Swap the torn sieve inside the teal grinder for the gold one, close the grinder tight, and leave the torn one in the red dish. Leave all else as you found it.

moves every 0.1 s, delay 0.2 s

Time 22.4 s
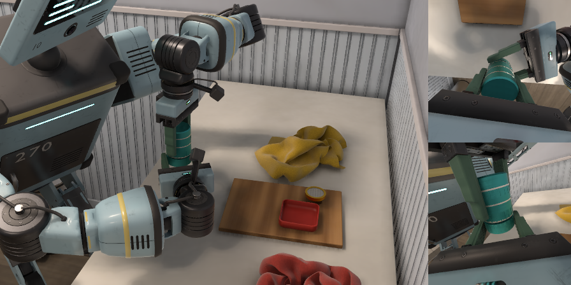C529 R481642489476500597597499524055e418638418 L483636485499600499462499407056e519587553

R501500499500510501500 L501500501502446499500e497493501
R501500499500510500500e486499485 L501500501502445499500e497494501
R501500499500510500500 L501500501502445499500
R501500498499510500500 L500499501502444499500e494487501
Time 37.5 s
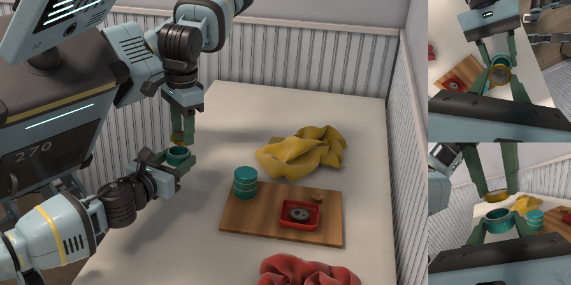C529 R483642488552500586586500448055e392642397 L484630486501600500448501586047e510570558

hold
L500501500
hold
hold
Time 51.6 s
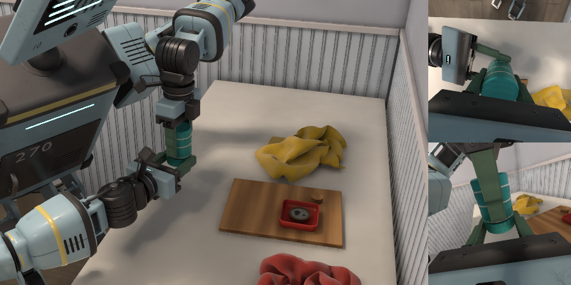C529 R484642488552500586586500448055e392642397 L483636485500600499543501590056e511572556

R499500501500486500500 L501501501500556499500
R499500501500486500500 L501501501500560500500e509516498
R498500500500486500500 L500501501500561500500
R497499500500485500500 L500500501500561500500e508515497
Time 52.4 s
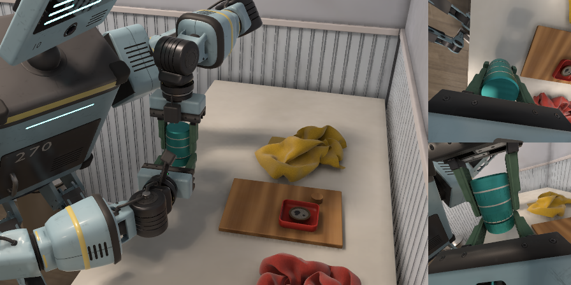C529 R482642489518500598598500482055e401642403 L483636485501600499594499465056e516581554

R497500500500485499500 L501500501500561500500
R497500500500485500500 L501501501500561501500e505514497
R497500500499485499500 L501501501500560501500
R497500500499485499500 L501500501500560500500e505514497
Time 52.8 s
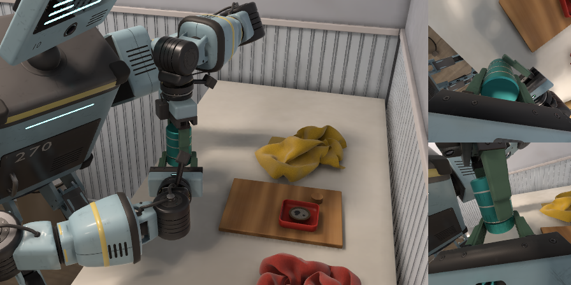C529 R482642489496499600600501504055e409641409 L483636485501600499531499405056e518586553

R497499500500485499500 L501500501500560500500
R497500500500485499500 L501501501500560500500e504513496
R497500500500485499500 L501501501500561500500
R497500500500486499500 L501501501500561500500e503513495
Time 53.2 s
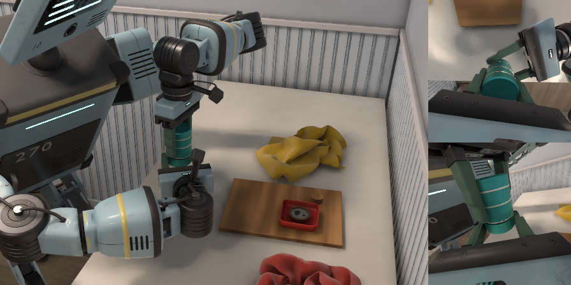C529 R481642488475500597597501525055e418638418 L483636485500600499447500415056e520591552

R498500500500489500500 L501501500500545500500
L501500500500521500510
L501500500500505500509
hold
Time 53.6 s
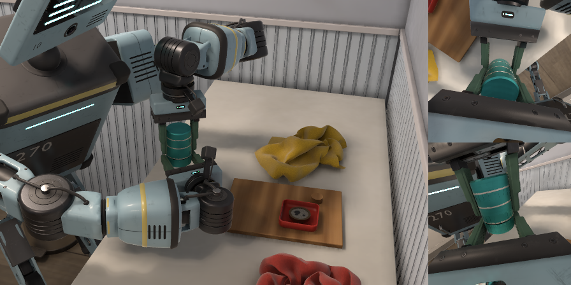C529 R480642488459500591591500541055e426635430 L483637485500600500405500470056e521596550

hold
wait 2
R501500500500506500500 L499500500500475500504e496485505
R502500501500512500500 L500500500500451500500
R501499500500515499500e478504467 L500499500501441500500e495483506
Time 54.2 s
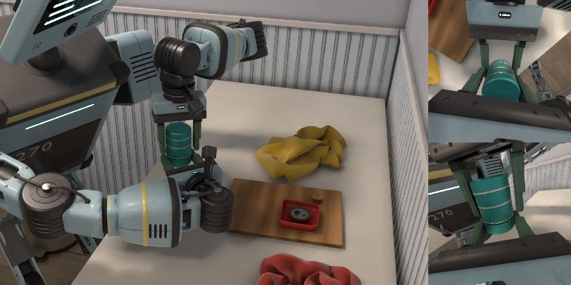C529 R480642488458500591591500542055e427635431 L484637485500600500404500474065e521596550

R501499500500515500500 L500500500501440500500
R502500499500515500500 L500500500501440500500e496489503
R502500500501515500500 L500500500501441500500
R502499500501514500500 L500500500501443500500e496490502
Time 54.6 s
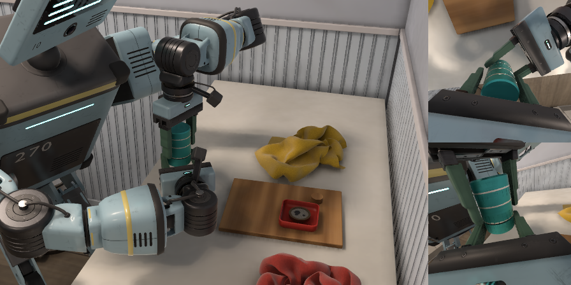C529 R481642489476501597597500524055e419637418 L484637485500600500451500413069e519588552

R502499500500513500500 L500499500501446500500e498493503
R502500499500513500500 L500500500500445500500e498495502
R502500499500514499500 L500500500500442500500e497493503
R502500499500515499500 L500500500501441500500
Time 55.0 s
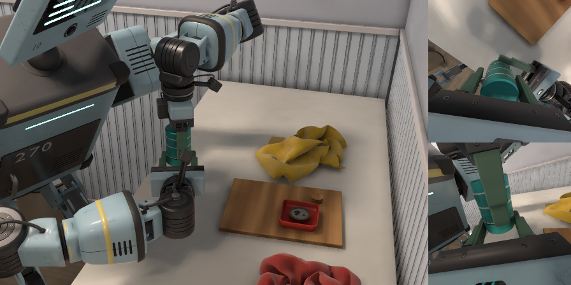C529 R481642489496500600600500504055e410640410 L483637485500600500532500405069e518584553

R501499500500515500500 L500500500501440500500e495488503
R501500499501514500500 L500500500501440500500
R502500499500514500500 L500500501501440500500e493487503
R502500499500515500500 L500499500501440500500
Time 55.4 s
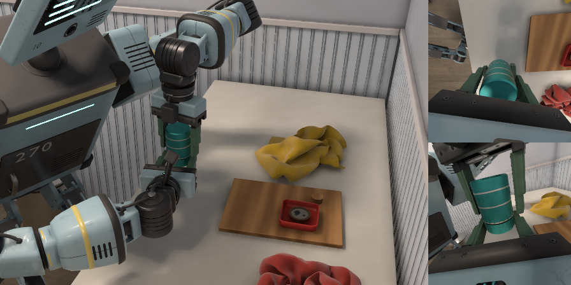C529 R482642489518500598598500482055e402641403 L484637485500600500593500464069e516580554

R502499499500515499500 L500500500500440500500e492487502
R501499499500514499500 L500500500500440500500
R502499499500514500500 L500500500501441500476e491485502
R501500500500510500500 L500499500501457500500
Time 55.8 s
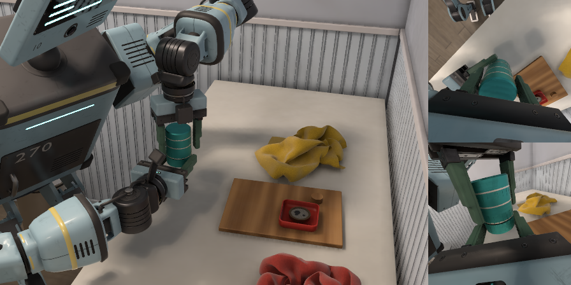C529 R483642488536500593593500464055e395643399 L484637485500600500592500539069e512574556

R500500500 L500500500500481500500
hold
L501500500500501500500
R499499500501496500500 L500500500500518500500
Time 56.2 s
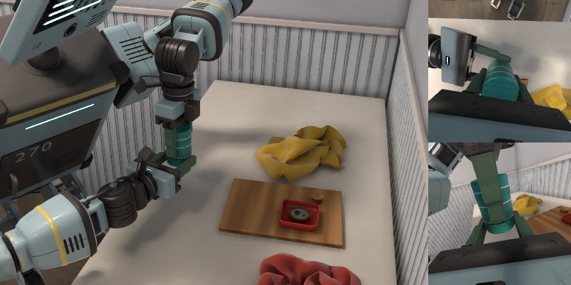C529 R484642488552500586586500448055e392642397 L483637485500600500543500590056e509570556

R498499500501490500500 L500500500500542499500e508512498
R498500501500486500500 L501501501500556499500
R498500501500485500500e514497507 L501501501500560500500e510516498
R498500500500485500500 L500500501500560500500
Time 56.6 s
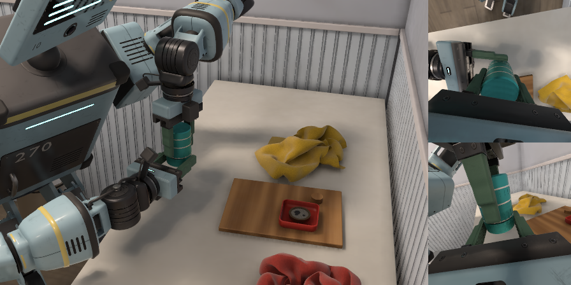C529 R483642488546500589589500454055e393643398 L483636485500600500567500574056e511572556

R497499500500486500500 L500500501500560500500e509516498
R497500500500486500500 L500500501500560500500
R498500500500485500500 L501501501500560500500
R498500500499485500500 L501500501500561500500e507514497
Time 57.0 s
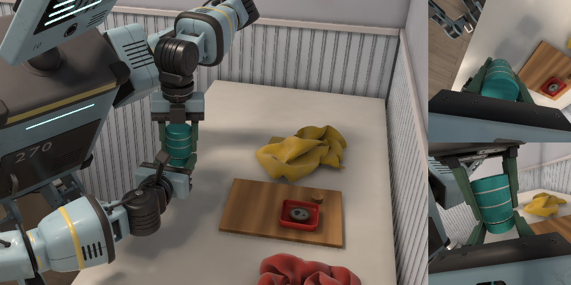C529 R483642489525500597597500475055e399642401 L483637485501600499600499495056e515578555

R498500500499486500500 L501500501500561500500
R497500500500486499500 L501501501500560501500e506515497
R497500500500485499500 L501501501500560500500
R497500500500485499500 L501500501500560500500e505513497
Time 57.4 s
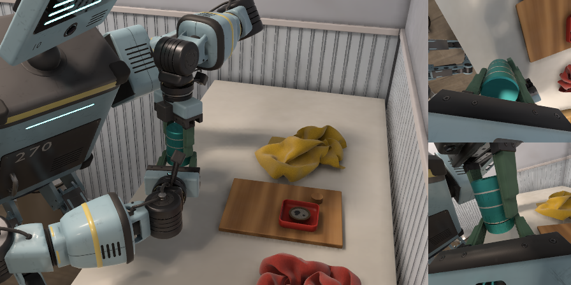C529 R482642489504500600600501496055e407640407 L483637485501600499559499419056e517583554

R497500500500485499500 L501500501500560500500
R497500500499485499500 L501501500500560501500e505514496
R497500500499485499500 L501500500500560501500
R497500500500485499500 L501500501500560500500e504513497
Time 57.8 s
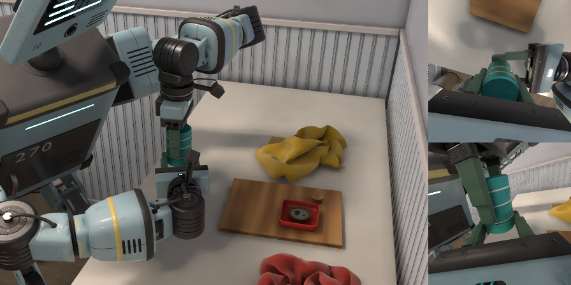C529 R481642488482499598598500518055e416639416 L483637485501600499475500403056e519589552

R497500500500485500500 L500500501499560500500
R498500500500490500500 L501500501499543500500
L501500501500519500510
L500500500500504500509
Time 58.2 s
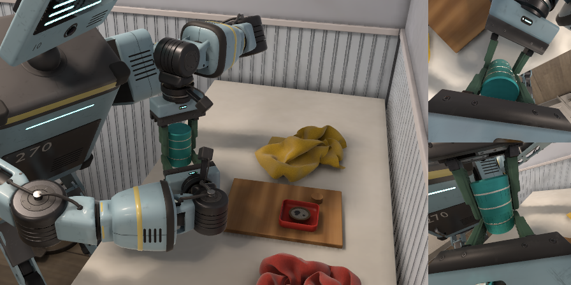C529 R480642488464500593593500536055e425636428 L483637485500600500414500448056e521594551

L500500499500499500505
R501500501500504500500 L500500500500482500500e500501499
R502500501500510500500 L500500500501459500500
R501499500500514500500 L499500500501444500500e497490502
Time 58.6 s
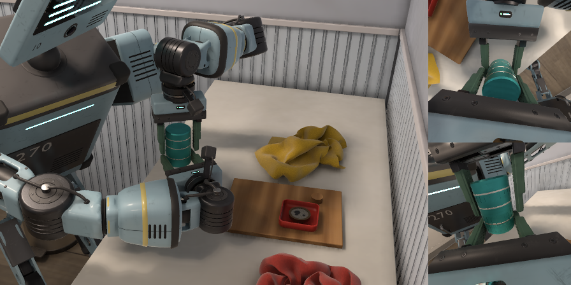C529 R480642488458500591591500542055e427635430 L484637485500600500404500473065e521594551

R501499499500515500500 L499499499501440500500
R502499500500515500500 L500500500501440500500e496488503
R502500500501515499500 L501500500501440500500
R502500500501515499500e479504478 L500500500501440500500e496490503
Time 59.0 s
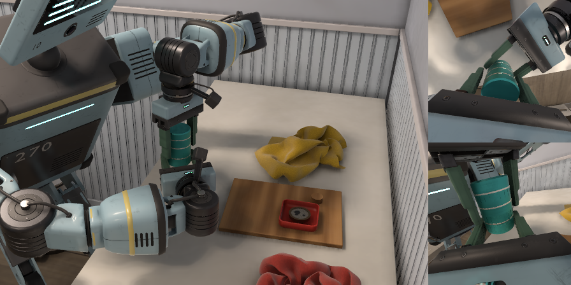C529 R480642488474501597597500526055e419637419 L483637485500600500445500416069e520591552

R502500499500515500500 L500499500501440500500
R502500499500514500500 L500500500501440500500e496490503
R502500500500514500500 L500500500501440500500
R502499500500515500500 L500500500500440500500e495489503
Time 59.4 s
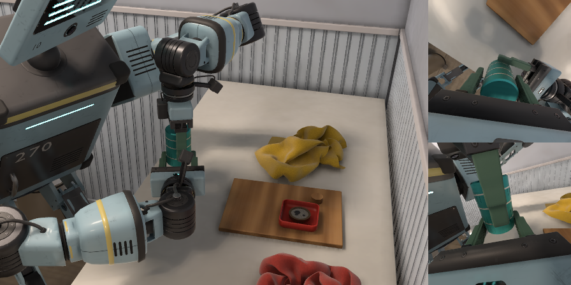C529 R481642489496500600600500504055e410639410 L484637485500600500530500405069e518586553

R502498499500515500500 L500499501500440500500
R501500499500514500500 L500500501501440500500e494488503
R501500499500514500500 L500500500501440500500
R502500499501515499500 L500500500501440500500e493487502
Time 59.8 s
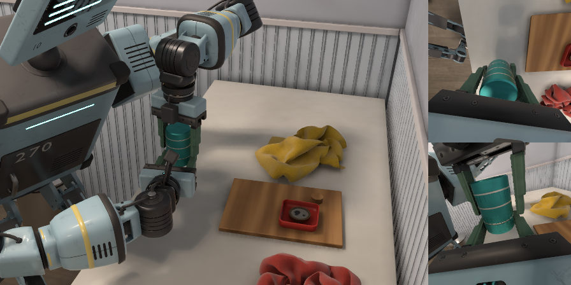C529 R482642489518500598598500482055e402641403 L483637485500600500593500464069e516580555

R502499499501515499500 L500500500501440500500
R501500499500514500500 L500500500501440500500e492486502
R502499499500514500500 L500500500500441500476
R501499500500510500500 L500500500500457500500
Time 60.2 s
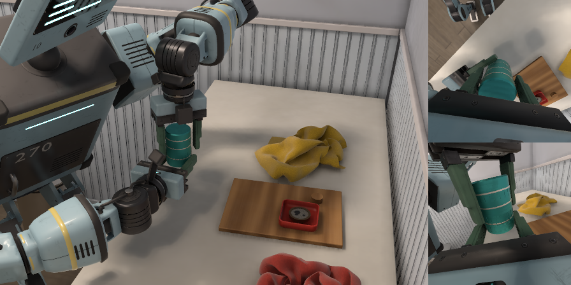C529 R483642488536500593593500464055e395643399 L483637485500600500592500539069e513575555

R500500500 L500500500501481500500
L501500500
L501500500500501500500
R499499500500496499500 L500500501500518500500e505507500
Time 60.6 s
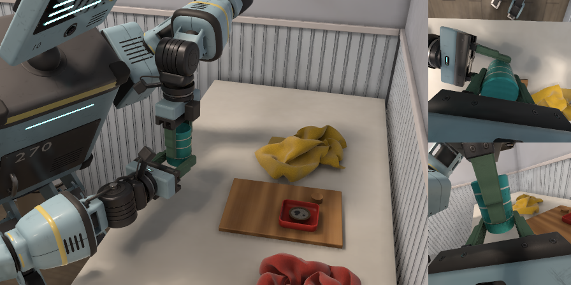C529 R484642488552500586586500448055e392642397 L483637485500600500543500590056e509570556

R498499501500490499500 L500500501500542500500
R498500500500486500500 L501501500500556500500e510515498
R498500500499485500500 L501501500500560500500
R498500501499485500500 L500500501500560500500e510517498
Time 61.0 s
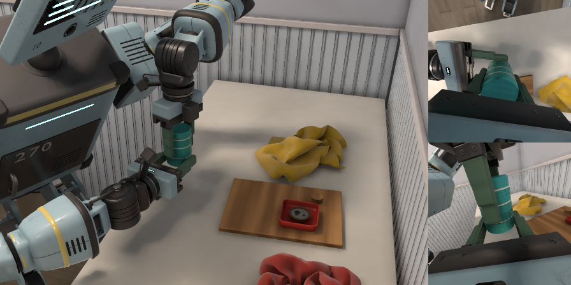C529 R483642488546500589589500454055e393643398 L483637485500600500567500574056e511572556

R497500501500485499500 L500500501500561500500
R498500500500486500500 L500500501500561500500
R497500500500486500500 L500500501500560500500e507514498
R497500500499486500500 L501500501500560500500
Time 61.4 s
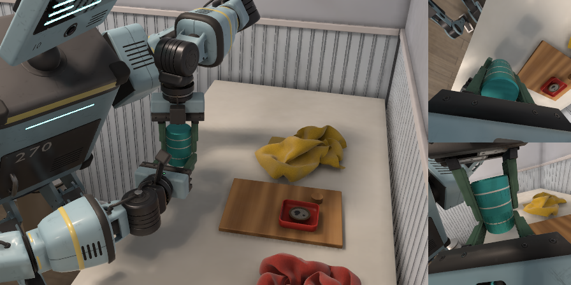C529 R483642489525500597597500475055e399643402 L483637485501600499600499495056e515578555

R498501500499485500500e520492514 L501501501500560500500e507515497
R498500500500485500500 L501500501500560500500
R497500500500485500500 L501500501500560500500e505514495
R497500499500486500500 L501500500500560500500
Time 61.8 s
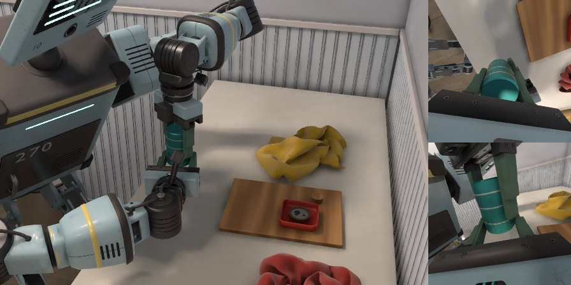C529 R482642489504500600600500496055e407641407 L483637485500600499559499419056e518584554

R497500500500485500500 L501500500500560500500e505513497
R497500500500485500500 L501500501500560500500
R497500500499485500500 L501500501499560500500e504513497
R497500500499485500500 L501500501499560500500
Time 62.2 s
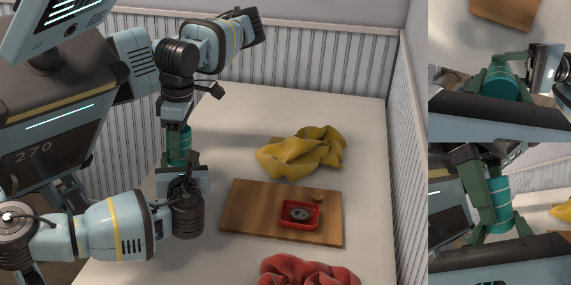C529 R481642488482499598598500518055e416639416 L483637485500600500475500403056e520589552

R498500500500485500500 L501500501499559499500e503511497
R498500500500490500500 L501500500500543499500
L501500500500519499500
R499500500500499500500
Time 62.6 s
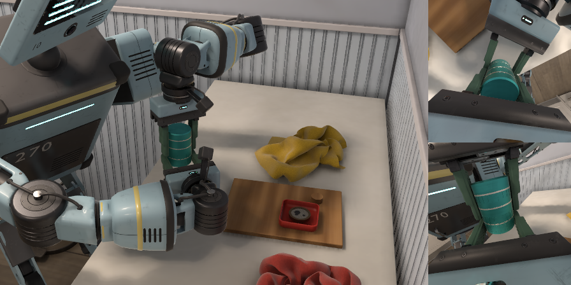C529 R480642488461500592592500539055e425636428 L483637485500600499409499458056e521594551

R499500500
hold
L501500500500500500510
L501500500500500500509
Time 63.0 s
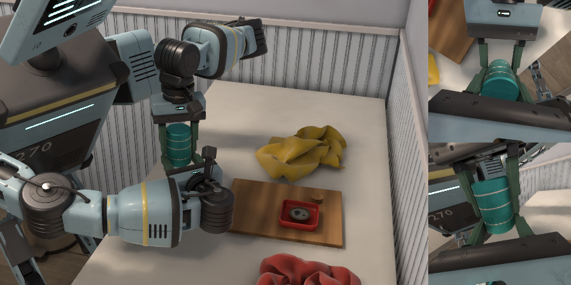C529 R480642488458500591591500542055e427635431 L483637485500600500403500474056e521595551

hold
L501499500500499499500
hold
hold
L500500500
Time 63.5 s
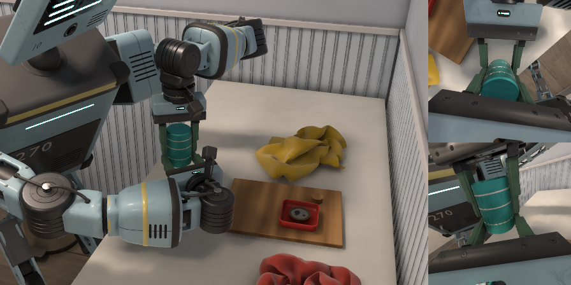C529 R480642488458500591591500542055e427635431 L483637485499600500403499474056e521595551

hold
L499500500500499500504
L500500500501483500500
L500500500501459500500e499494503
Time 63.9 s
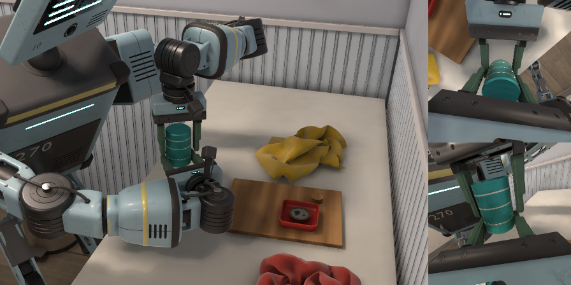C529 R480642488458500591591500542055e427635430 L484637485500600500404500474065e521595551

L500499500501445500500
L500500500501442500476e498492503
L500500500500458500500
L500500500500482500500
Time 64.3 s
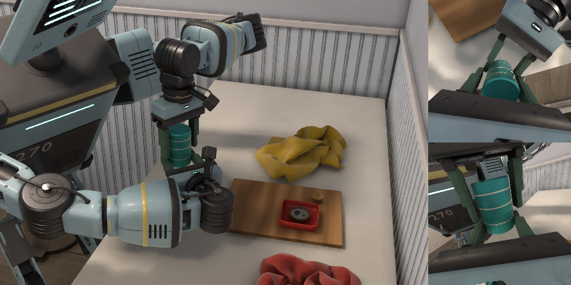C529 R480642488458500591591500542055e427635430 L484637485500600500435500424069e520592551

hold
hold
L500500500500517500500
L500500500499541500500
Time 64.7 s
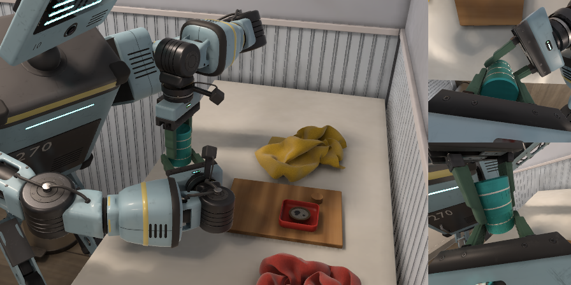C529 R480642488458500591591500542055e427635431 L483637485500600500458500409055e520591552

L500500500499556500500e503510497
L500500500499561500500
L500500501500544500500e503511497
L500500501500521500500
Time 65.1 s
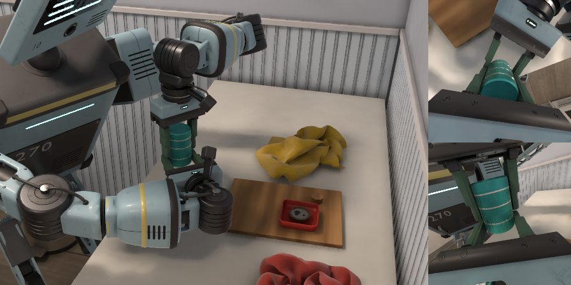C529 R480642488460500592592500540055e426635430 L483637485501600500421500438056e521592551

hold
hold
R497499501500497499513
hold
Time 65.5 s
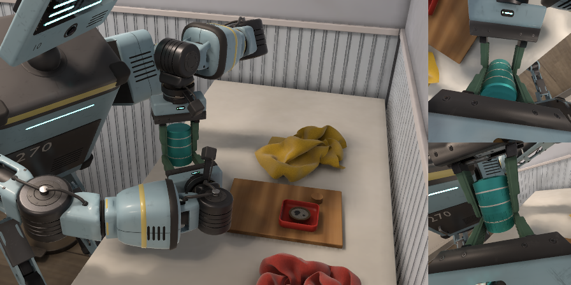C529 R481642488460500592592501540055e426636429 L484637485500600500404500472055e521595551

hold
hold
R500500500500499500512
L500491500500498500500
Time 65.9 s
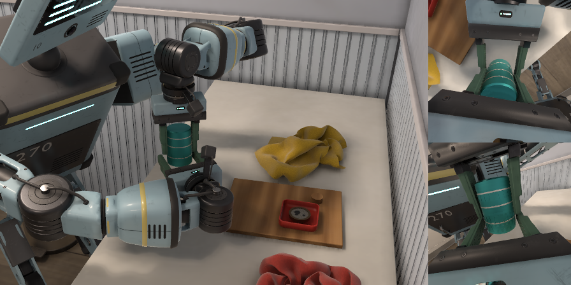C529 R480642488458500591591500542068e426635429 L484637485500600500403500474055e521595551

R500500500500500500510 L501479500500496500500
L511477502500493500500e496485508
L526484505501491500500e499492517
L543493509500489500500e501499527
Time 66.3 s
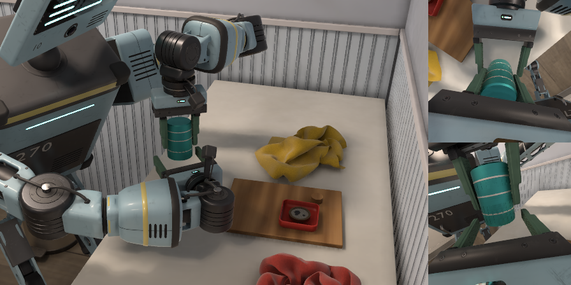C529 R480642488458500591591500542090e427635430 L484632485500600499404500470055e521593551

L556500513500487500500e501502533
L558512513500485500500
L554525512500484499500
L543541509500484499500
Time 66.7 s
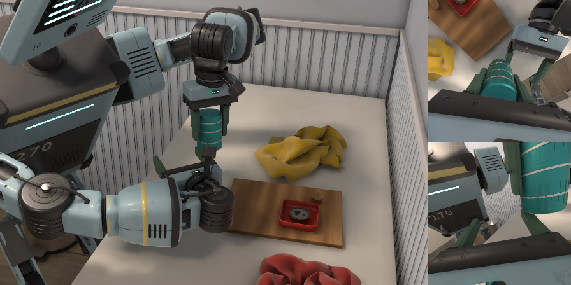C529 R480642488458500591591500542090e427635430 L503630490499600500411499454055e520592561

L530553507500485499500e504524513
L518558504500488499500e505527508
L510555502500492500500
L505541501500496500500
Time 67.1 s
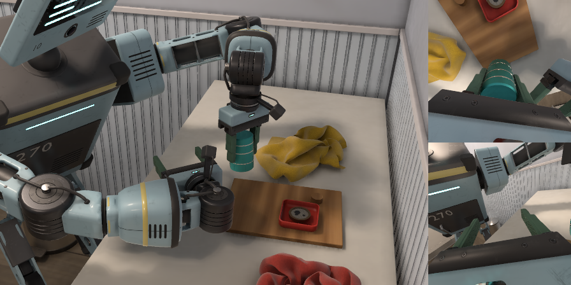C529 R480642488458500591591500542090e427635430 L520649494500600500424500435055e522600569

L501528501
L499514499
L499507499499500500513
L499504500
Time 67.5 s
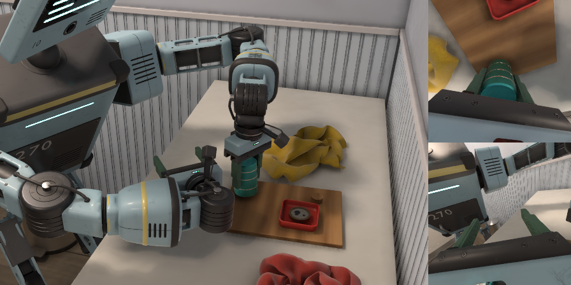C529 R480642488458500591591500542090e427635431 L522665494500600500427500431055e523607571

hold
L500501500500500500500
hold
hold
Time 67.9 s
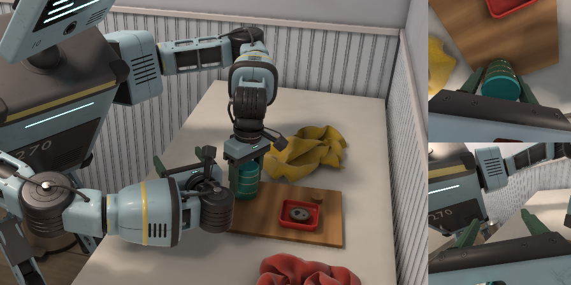C529 R480642488458500591591500542090e427635431 L522666494500600500427500431068e523607571

R494499500500500500505 L500487499500500500508
R488498499500500500510 L500472499500500500523
R485497498 L500457499e498487500
R486497498500500500505 L500449500500500500514e497483497
R486497499 L500445501e496480498
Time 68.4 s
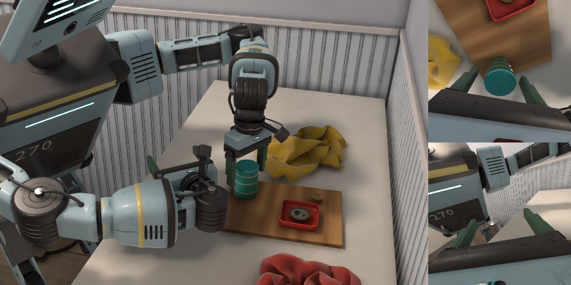C529 R477641488458500591591500542100e424635427 L522658494500600500427500431091e523605571

R486496499500500500505 L500447500500500500506e496480495
R486497499 L500460500e497485494
R488497499 L500473500e498490496
R492499499 L500487500
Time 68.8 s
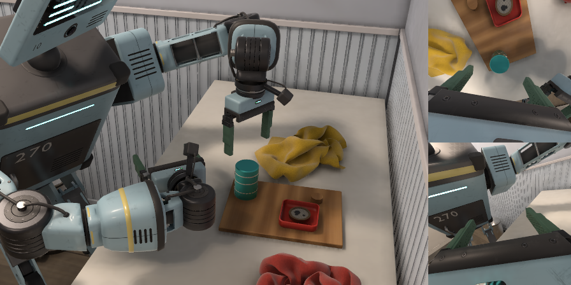C529 R471640488458500591591500542110e419637419 L522636494500600499427500431110e521597570

hold
hold
hold
hold
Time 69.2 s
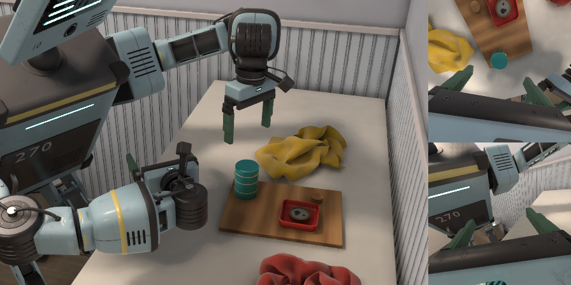C529 R468639487458500591591500542110e417637416 L522631494500600500427500431110e521595569

hold
hold
hold
hold
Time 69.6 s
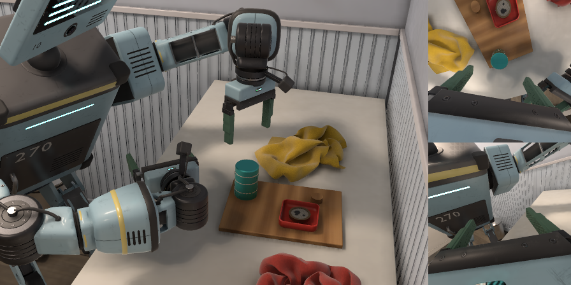C529 R468639487458500591591500542110e417637416 L522631494500600500427500431110e521595569

hold
hold
